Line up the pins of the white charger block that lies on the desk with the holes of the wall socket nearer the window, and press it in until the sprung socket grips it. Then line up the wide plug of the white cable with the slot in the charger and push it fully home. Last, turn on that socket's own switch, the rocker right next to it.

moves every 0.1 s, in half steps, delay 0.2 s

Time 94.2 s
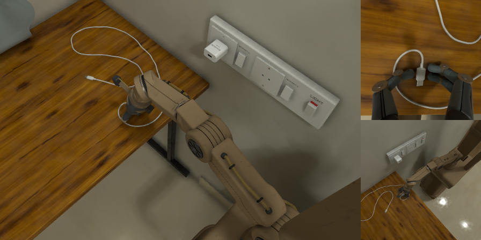C559 R476732400477593530558488581019t500483608i510517609m490517609e522669343

Rt500502500i500495499m500495500
Rt500503500i500495500m500496500
Rt500503501i500495501m500496501
Rt500498501i500501500m500496501
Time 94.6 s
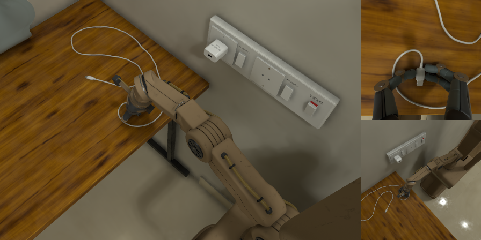C559 R476732400477593530558488581013t500485608i510512609m490513608e522669343

Rt500499500i500498499m500500501
Rt500503498i500496497m500498499
Rt500506497i500494497m500497499
Rt500507496m500496498
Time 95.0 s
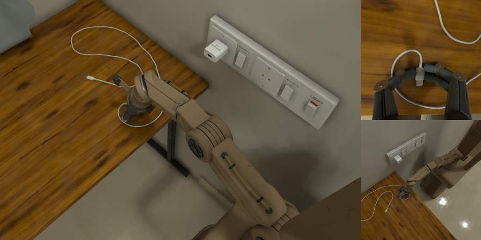C559 R476732400477593530558488581012t500485608i510511610m490512608e522669343

Rt500507497i500493497m500495499
hold
Ri500493496
Ri500492496
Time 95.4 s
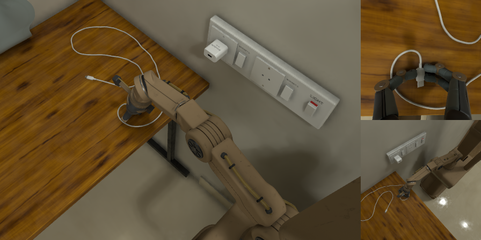C559 R476732400477593530558488581010t500487607i510511610m490511608e522669343

hold
R498502496500494500500
R497496489500482500500
R497492483500472500500
R499494480500464503500t500504499i500493496
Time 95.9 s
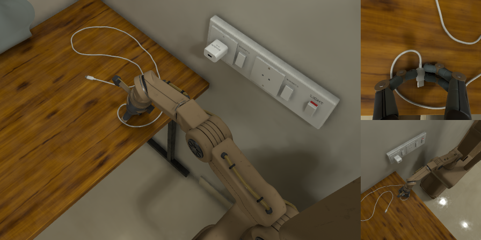C559 R476732399476593529555488583010t500487607i510511610m490511608e522667342

R502496477499460501500t500503499i500494496m500497498
R503498476500460500500t500504499m500496498
R503500476500462500500t500505498i500493496
R506500476500462500500t500506497i500492495m500495497
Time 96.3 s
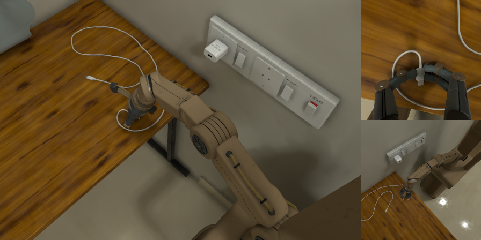C559 R476731394469592522530488595010t500487607i510511610m490511609e525662342

R508500477500460500500
R510500477499460499500
R512500478499460499500t500505498
R512500478499460501500
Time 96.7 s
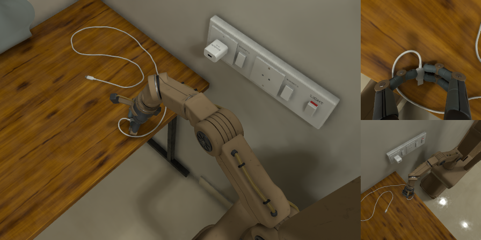C559 R477731389464592512501487599009t500487607i510511610m490511608e527659342

R513502480499460501500
R516504482499460499500
R514506485499466499500
R511510488500476500500
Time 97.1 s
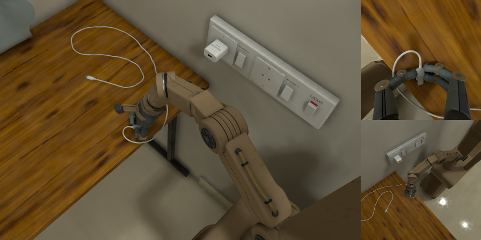C559 R479731384462592500471488595009t500487607i510511610m490511608e528658343

R508510494500486500500
R504508498
hold
hold
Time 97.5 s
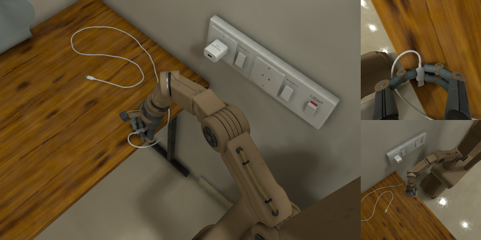C559 R481732381462592495456487589010t500487607i510511610m490511607e529659343

hold
Rt500503499i500496498m500497500
R500504500500500500500t500500501i500499500m500499500
Rt500499500i500501500m500501500
R499504501t500498500i500502500m500502500
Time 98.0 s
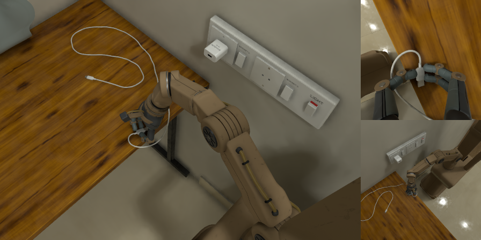C559 R481732381463593494456487589010t500487607i510511610m490511607e529659343

R499502501501502493500t500497500i500503500m500502500
R499500501504504484500t500496500i500503499m500503500
R497500500505504480500t500494501i500506500m500505501
R497502500505504477500i500505499
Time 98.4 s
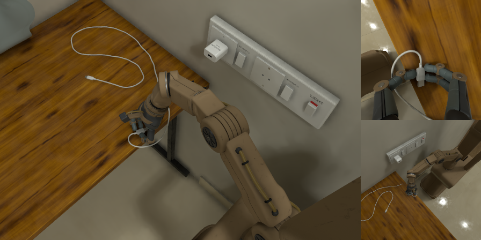C559 R481732381466594495456488589014t500485607i510513610m490514607e527659342

R499502501506504476500t500498501
R500500500508504477500t500499501m500501501
R499502499505504480500t500499501
R497502500504502484500t500500501
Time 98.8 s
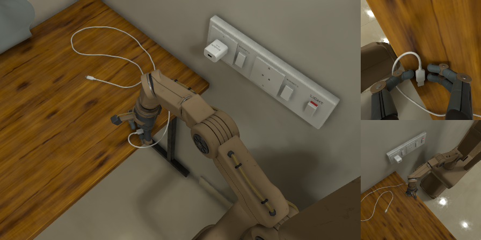C559 R481732381483599500457492590023t500481608i510518609m490518608e522663341

R499500501502502491500
hold
R501502501
hold
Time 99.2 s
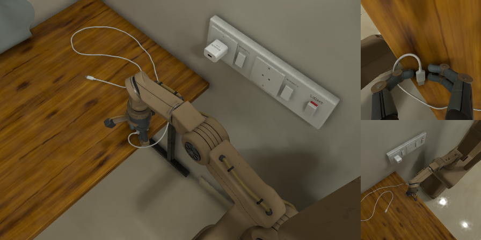C559 R481732381493600503458494591023t500480608i510518609m490518609e520667340

hold
R501504501499498499500
R503506500496498499500
R503506500496500499500
R504506501496500499500t500499501
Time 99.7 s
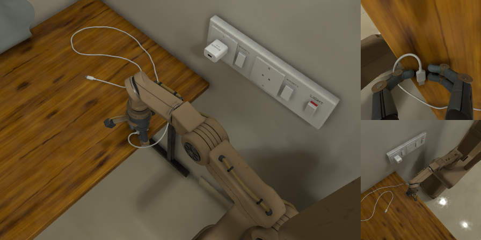C559 R481732381494600502457495590022t500481608i510518609m490518609e520668341

R504506501
hold
Rt500498502m500501501
R501506501t500497502
